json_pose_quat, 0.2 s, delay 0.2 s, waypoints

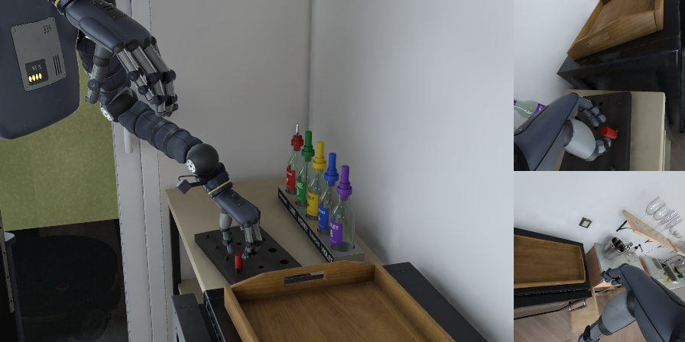R 456 -255 566, 0 0 -100, 100 0 0, 96, tips 15 -12 123, 21 106 124, 4 106 125, -13 107 122, -28 104 102. L 393 270 70, 0 0 -100, -99 17 0, 27, tips 15 -25 124, 23 -67 125, 6 -67 125, -10 -40 66, -21 -39 59. Base. Camera 939 -1048 819, -33 87 -36, 93 36 0
{"right": {"position": [0.456, -0.255, 0.566], "rotation": [0.000, -0.707, -0.707, 0.000], "gripper": 0.096, "thumb": [0.015, -0.012, 0.123], "index": [0.021, 0.106, 0.124], "middle": [0.004, 0.106, 0.125], "ring": [-0.013, 0.107, 0.122], "little": [-0.028, 0.104, 0.102]}, "left": {"position": [0.393, 0.270, 0.070], "rotation": [0.000, 0.643, -0.766, 0.001], "gripper": 0.027, "thumb": [0.015, -0.025, 0.124], "index": [0.023, -0.067, 0.125], "middle": [0.006, -0.067, 0.125], "ring": [-0.010, -0.040, 0.066], "little": [-0.021, -0.039, 0.059]}, "base": [0.000, 0.000, 0.000]}

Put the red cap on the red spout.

{"right": {"position": [0.456, -0.256, 0.565]}, "left": {"position": [0.393, 0.270, 0.058], "rotation": [-0.001, 0.646, -0.763, 0.000], "gripper": 0.013, "thumb": [0.015, -0.032, 0.124], "index": [0.023, -0.059, 0.125], "middle": [0.006, -0.059, 0.125], "ring": [-0.010, -0.040, 0.065]}}
